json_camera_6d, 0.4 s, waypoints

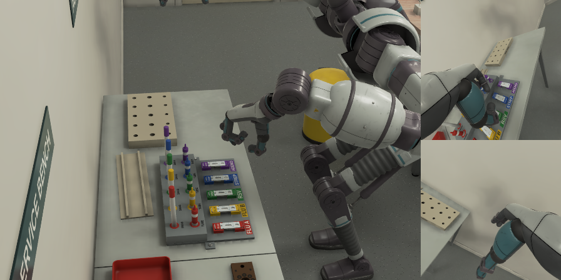R -89 -474 1981, -1 83 56, -99 5 -10, 119, tips 21 -14 152, 30 130 154, 6 130 155. L 82 23 1524, -10 84 53, 83 37 -42, 18, tips 24 -31 133, 26 -85 135, 9 -54 93. Camera 1014, 1 -82 -57
{"right": {"position": [-0.089, -0.474, 1.981], "rotation": [0.112, 0.562, -0.819, -0.994, 0.054, -0.098], "gripper": 0.119, "thumb": [0.021, -0.014, 0.152], "index": [0.030, 0.130, 0.154], "middle": [0.006, 0.130, 0.155]}, "left": {"position": [0.082, 0.023, 1.524], "rotation": [0.551, -0.402, 0.731, 0.829, 0.365, -0.424], "gripper": 0.018, "thumb": [0.024, -0.031, 0.133], "index": [0.026, -0.085, 0.135], "middle": [0.009, -0.054, 0.093]}}

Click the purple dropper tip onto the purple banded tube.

{"right": {"position": [-0.090, -0.474, 1.981], "rotation": [0.112, 0.563, -0.819, -0.994, 0.054, -0.098], "gripper": 0.119, "thumb": [0.021, -0.014, 0.152], "index": [0.030, 0.130, 0.154], "middle": [0.006, 0.130, 0.155]}, "left": {"position": [0.179, 0.088, 1.432], "rotation": [0.251, -0.523, 0.815, 0.967, 0.170, -0.189], "gripper": 0.018, "thumb": [0.024, -0.031, 0.133], "index": [0.026, -0.085, 0.135], "middle": [0.008, -0.054, 0.093]}}
